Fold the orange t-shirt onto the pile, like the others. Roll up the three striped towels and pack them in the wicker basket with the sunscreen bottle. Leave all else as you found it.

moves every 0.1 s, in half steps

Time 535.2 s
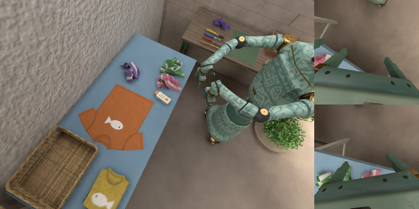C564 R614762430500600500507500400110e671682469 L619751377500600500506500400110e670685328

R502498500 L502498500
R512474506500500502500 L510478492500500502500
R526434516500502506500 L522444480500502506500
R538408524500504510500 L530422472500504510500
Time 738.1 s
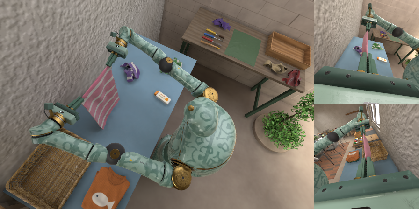C564 R450675388458526413410500543004e533676399 L426675335541526587590500457004e472676271

hold
hold
hold
hold
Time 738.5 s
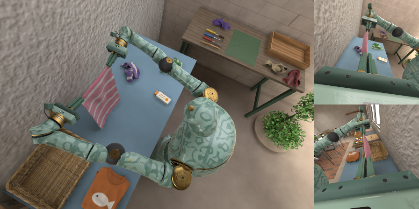C564 R450675388458526413410500543004e533676399 L426675335541526587590500457004e472676271

hold
hold
hold
hold
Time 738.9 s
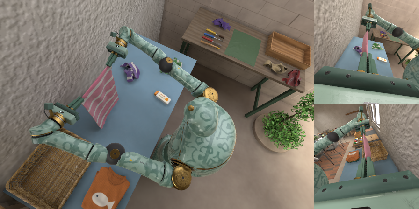C564 R450675388458526413410500543004e533676399 L426675335541526587590500457004e472676271

hold
hold
hold
hold
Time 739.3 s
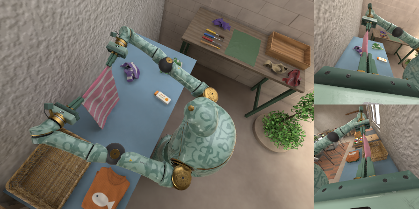C564 R450675388458526413410500543004e533676399 L426675335541526587590500457004e472676271

hold
hold
R506510498e526512544 L502512498e480514438
R512518494e552522574 L510518494e470522394
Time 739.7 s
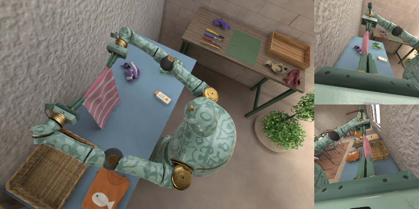C564 R451676387459526413410500543004e535677402 L426677335542526587590500457004e471677266

R518518494 L514518490
R522522492 L516524490
R524530492498500502500 L518530490
R532540486 L528540484
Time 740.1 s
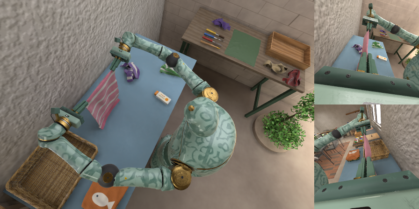C564 R455682385458525413410500543004e546683415 L430683333541526587590500457004e468682249

R544548480498500500500 L542550478502502500500
R552552476496500500500 L550552472504502500500
R556554476 L552552472504500498500
R554552476496498502500 L550552474504500498500
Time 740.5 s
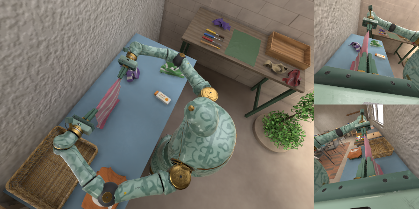C564 R466694380458524413410500543004e559692425 L440694328541524588591500458004e469692232

R552554476 L550554474
R552554476496500500500 L550554474502502498500
R552554476 L550554474502502498500
R552554476498498502500 L550554476504502498500
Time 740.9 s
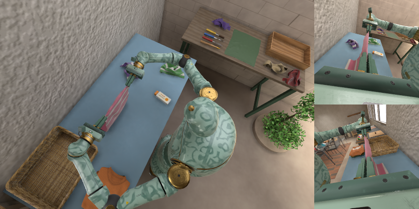C564 R476706375457521412410500544004e571701430 L451707322542521588590500457004e473699219

R550554476496498502500e546522512 L550554474
R550554476e546520510 L550554474502500500500
R550552476498500500500 L550554476502500500500
R552552476498500502500 L550554476504502498500
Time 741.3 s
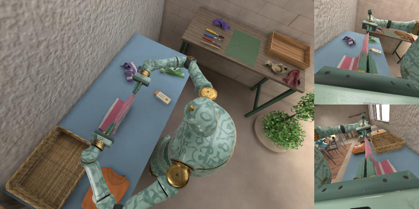C564 R487718370457519412410500544004e581706432 L462719317542519589591501457004e478705209

R550554478496498502500 L548552474e524514466
R550554478 L548552474502500498500e524510466
R550552476498500500500 L550554476502500498500e524514470
R550552476498500500500 L550554476504502500500e524516474
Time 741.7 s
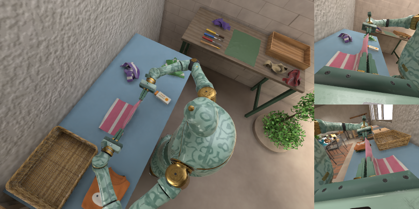C564 R498730365457516411410500543004e590711433 L473731312542517589590500457004e484709202

R550552476496498500500 L548552476504502500500
R550552476 L548552476502500498500
R550554478498500502500 L548554476502500498500
R550552478498500502500 L550554474
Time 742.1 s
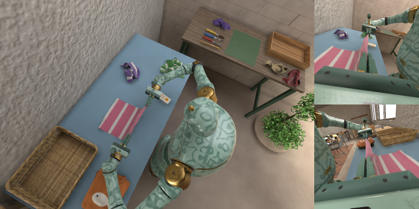C564 R509743360457514411410500543004e598716432 L484743307542514589590500457004e489712197

R550552476496500500500 L550554474502500498500
R550552476 L550554476504500498500
R548550478498500502500 L546552478
R532534486 L532534484
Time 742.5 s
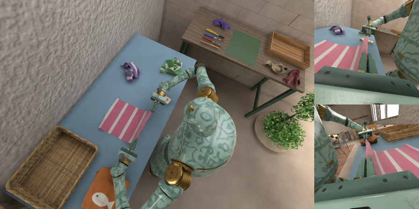C564 R519754355457512411410499544004e605720430 L494754302542512590591500458004e494715193

R512512494
R502502500
hold
hold
hold
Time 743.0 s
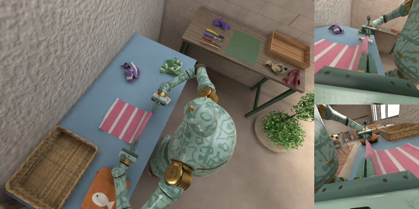C564 R520755355457512411410499543004e606720430 L495755302542512590590500457004e495715193

L500500498
R500500500494500490500 L500500498496500490500
R500500500482504464500 L500500500484496464500
R500498500472508442500e492486506 L500498500474492444500
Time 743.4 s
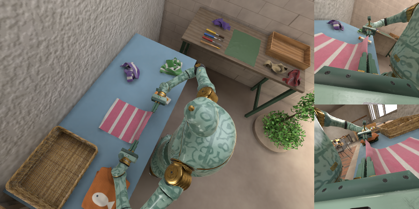C564 R520755355457512410413520544004e605720430 L495755302543512590589480460004e494715193

R502498500470510436500 L500498498470492436500
R502500500470510436500 L502500498468492436500
R502500500468508434500 L502500500468492436500e490486504
R500500502468508434500 L500498500468492434500
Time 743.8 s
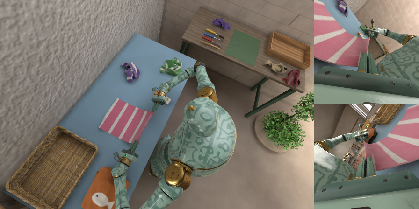C564 R520755355457512410438569538004e604717431 L495755302543512590569432476004e493713193

R500500502470510436500 L498498500468492436500
R502498500470510436500 L500500498468492436500
R502498500470508434500 L502500498468490436500
R500500500468508434500e488484506 L502500498468490436500
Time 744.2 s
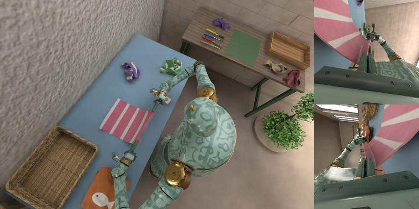C564 R520755355457512411477594524004e602715432 L495755302543512590534406497004e492712194

R500500500468510436500 L500498500468492436500
R502498500470510436500 L500498500468492434500
R502498500470508436500 L500500498468492434500
R502500500470508436500 L500500498470492436500
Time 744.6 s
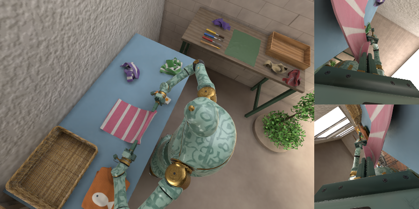C564 R520755354457512411532595498004e600713433 L495755301543512590478405523004e491710194

R500500500468508434500 L500500500468490436500
R500498502468510434500 L500498500468490436500e492486504
R502498502470510436500 L502498498468492436500
R502500500470508436500e488484504 L502498498468492436500
